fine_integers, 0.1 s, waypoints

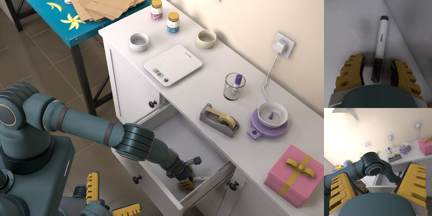R 405 -59 549, 41 91 -7, 85 -41 -32, 87. L 600 240 15, 46 7 -88, 15 -99 0, 52. Camera 538 -372 1310, -6 60 -80, 99 11 1
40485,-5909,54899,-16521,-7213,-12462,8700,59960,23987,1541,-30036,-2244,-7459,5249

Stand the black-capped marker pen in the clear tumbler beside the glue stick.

40481,-5910,54901,-16521,-7212,-12462,8699,59962,23985,1335,-30000,-2227,-7596,1260
